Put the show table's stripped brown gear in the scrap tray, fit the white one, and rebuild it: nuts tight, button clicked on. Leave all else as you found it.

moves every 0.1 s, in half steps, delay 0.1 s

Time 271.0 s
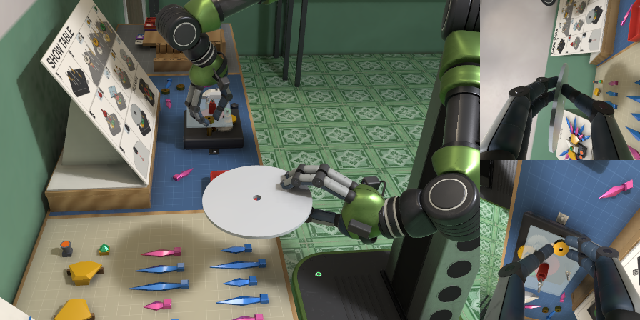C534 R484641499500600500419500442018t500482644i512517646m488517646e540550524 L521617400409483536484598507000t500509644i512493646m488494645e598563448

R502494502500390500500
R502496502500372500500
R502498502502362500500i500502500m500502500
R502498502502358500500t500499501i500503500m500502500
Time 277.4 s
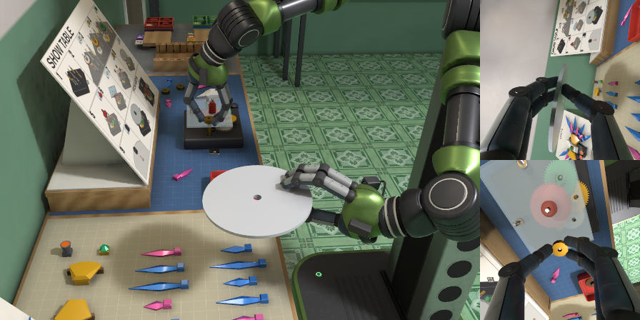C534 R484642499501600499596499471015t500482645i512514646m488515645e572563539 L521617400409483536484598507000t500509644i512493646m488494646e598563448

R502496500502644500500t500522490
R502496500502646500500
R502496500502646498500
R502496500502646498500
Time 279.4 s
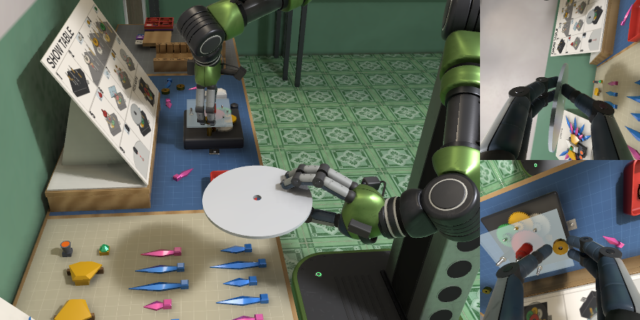C534 R483641499500600499498499400022t500480644i512519646m488519646e550555525 L521617400409483537484598507000t500509644i512493646m488494646e598563448

R502498502502356502500t500498501i500502501
R500498502500354502500m500502501
R500500500500354502500t500498501
R500502500500354502500i500501500
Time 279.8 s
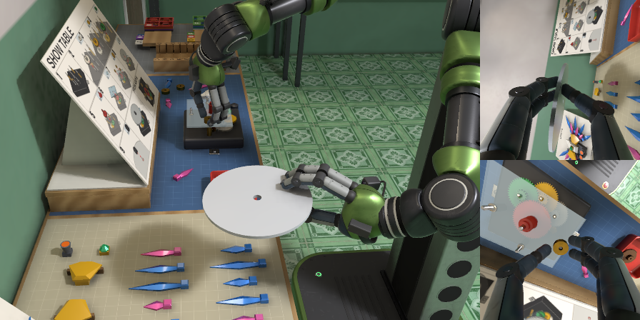C534 R483641499501600500573499432026t500478645i512521647m488521646e563560532 L521617400409483537484598507000t500509644i512493646m488494646e598563448

R500502498497362503500
R500502500497372503500
R498500500497396503500t500505500i500495500m500494500
R498500500497426503500
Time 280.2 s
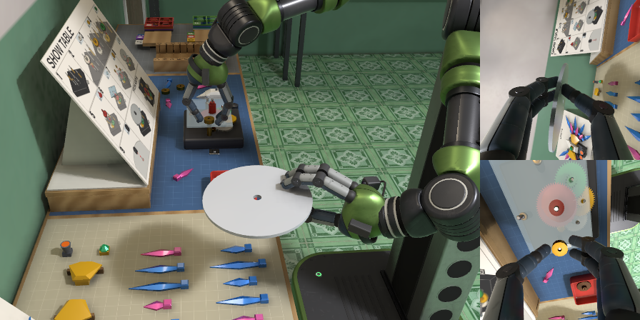C534 R484642499502600501600498504027t500477645i512522647m488522647e572563539 L521617400409483537484598507000t500509644i512493646m488494646e598563448

R498498500497456503500t500505500i500495500m500494500
Ri500494500m500494500
Rt500499500i500494500m500499500
Rt500505498i500496498m500495498
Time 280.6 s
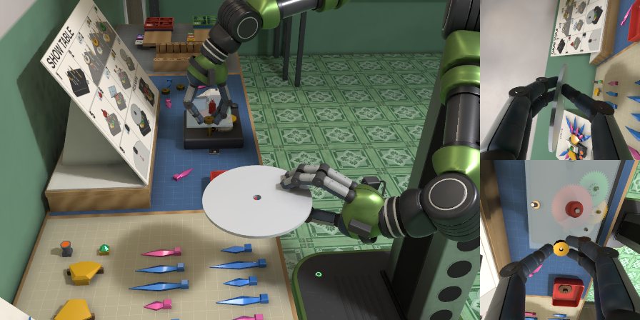C534 R483642498500600501596500529018t500481646i512516647m488517648e574563541 L521617400409483537484598507000t500509644i512493646m488494646e598563448

Rt500515494i500491495m500489495
Rt500521490i500486493m500484493
Rt500517493i500489496m500487495
R502498500500510500500t500515494i500489496
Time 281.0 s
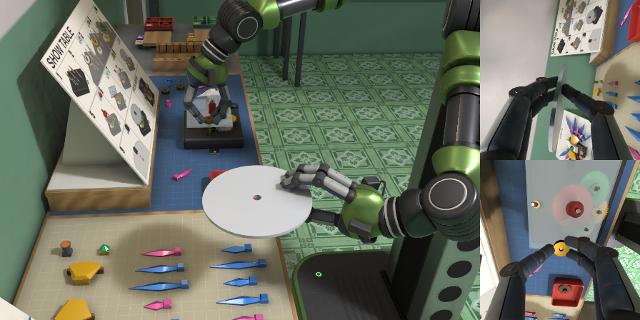C534 R483642498500600500596500529014t500484644i512515646m488516647e574563541 L521617400409483537484598507000t500509644i512493646m488494646e598563448

R504498501500522500500
R504498501500552500500
R506498501500582500500t500516493i500488495m500486494
R504498501500610500500t500518492i500487495m500484494
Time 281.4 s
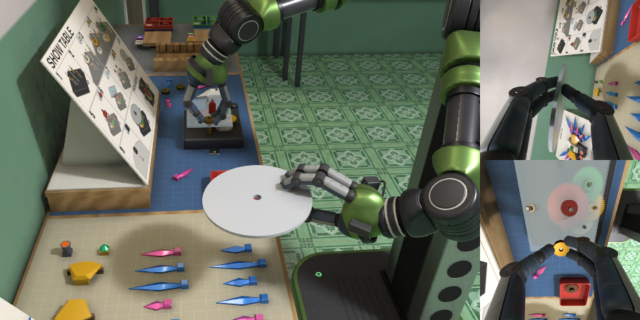C534 R483642499500600500598500518015t500483645i512515646m488515647e574563541 L521617400409483537484598507000t500509644i512493646m488494646e598563448

R504498501500630502500t500521491i500485494m500483493
R504498501502640502500t500522490m500482493
R504498501502646502500m500483493
R502496500502646500500
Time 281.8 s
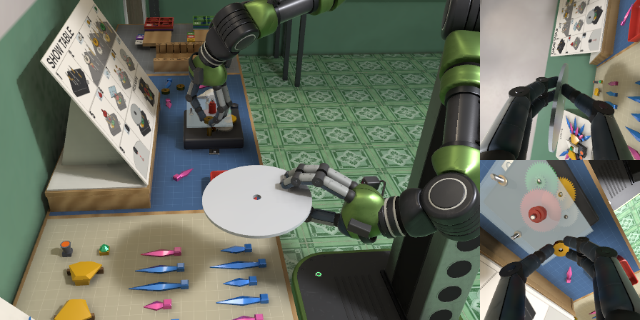C534 R483642499501600499588499452014t500483645i512513646m488515646e568562536 L521617400409483537484598507000t500509644i512493646m488494646e598563448

R502496500502646500500
R502496500502646498500
R502496500502646498500
R502496500502646498500
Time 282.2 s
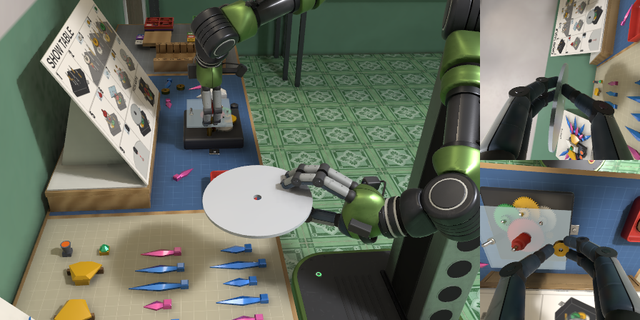C534 R484642499500600499513499401014t500483645i512514646m488515646e556558528 L521617400409483536484598507000t500509644i512493646m488494646e598563448

R502496500502644498500
R502496500502636498500
R502496502500620498500
R503496503500590498500
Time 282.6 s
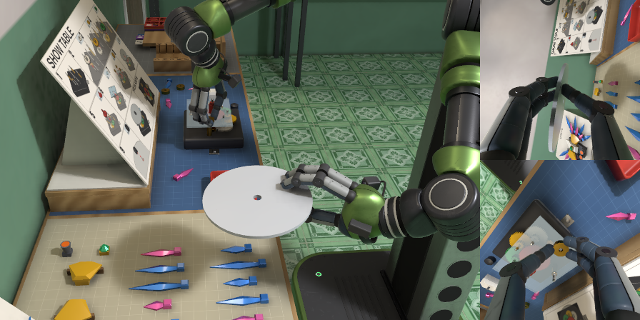C534 R484642499499600500438499422014t500483645i512514646m488515646e544552523 L521617400409483536484598507000t500509644i512493646m488494646e598563448

R503496503500560498500t500517493i500489496m500487495
R503496503498524498500t500506498i500496499m500495499
R502494502498492498500t500499500i500501500m500501500
R502494502498454500500t500498500i500502500m500502500
